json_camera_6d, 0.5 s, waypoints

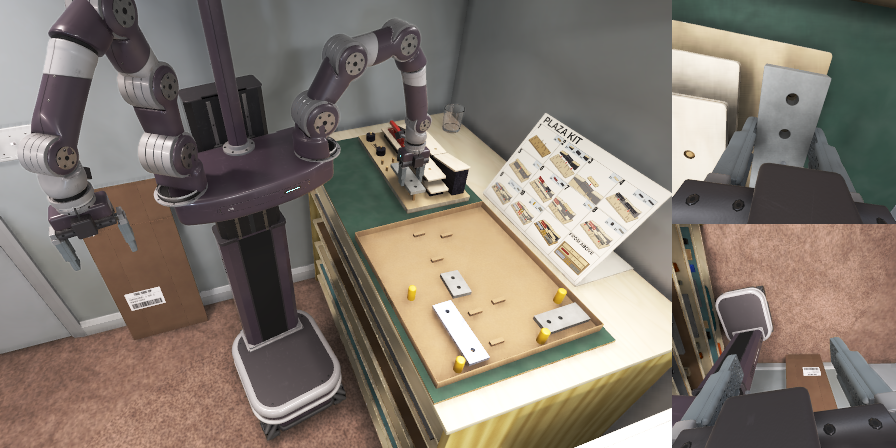R -458 56 807, 2 75 66, -88 33 -34, 94. L 257 -154 1417, 1 75 67, -96 20 -20, 55. Base. Camera 919, -2 -75 -66
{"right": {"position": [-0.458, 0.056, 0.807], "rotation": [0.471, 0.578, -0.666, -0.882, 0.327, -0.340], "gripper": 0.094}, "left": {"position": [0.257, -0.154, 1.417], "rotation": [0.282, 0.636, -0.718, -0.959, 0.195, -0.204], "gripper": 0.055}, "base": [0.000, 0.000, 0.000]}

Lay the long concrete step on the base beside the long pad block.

{"right": {"position": [-0.458, 0.056, 0.807], "rotation": [0.471, 0.578, -0.667, -0.882, 0.326, -0.340], "gripper": 0.094}, "left": {"position": [0.257, -0.146, 1.425], "rotation": [0.282, 0.638, -0.717, -0.959, 0.196, -0.203], "gripper": 0.044}, "base": [0.000, 0.000, 0.000]}
